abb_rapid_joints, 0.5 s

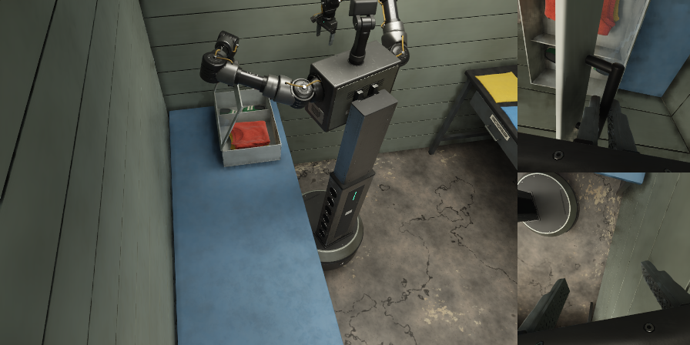R joints 128 23 -118 108 -68 29 76, 499 -185 521, 0 0 -100, 99 10 0, 91. L joints 115 54 -116 107 -68 3 -57, 547 381 434, 26 -7 -96, 33 94 2, 11. Torso joints 925. Base. Camera -953 1028 1772, 53 -29 -80, -48 -88 0
T_ROB_R: MoveAbsJ [127.9,23.1,-118.3,108.3,-67.8,28.8,76.2], vmax, fine, tool0;
T_ROB_R: g_MoveTo 91.1;
T_ROB_L: MoveAbsJ [114.6,54.3,-115.7,107.3,-68.4,2.6,-57.3], vmax, fine, tool0;
T_ROB_L: g_MoveTo 11.5;
Set_torso [925.0];
Set_base [0.0,0.0,0.0];

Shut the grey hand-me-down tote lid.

T_ROB_R: MoveAbsJ [127.8,23.0,-118.3,108.1,-67.8,28.8,76.1], vmax, fine, tool0;
T_ROB_L: MoveAbsJ [112.0,46.5,-116.3,116.8,-69.5,-6.6,-42.3], vmax, fine, tool0;
T_ROB_L: g_MoveTo 8.8;
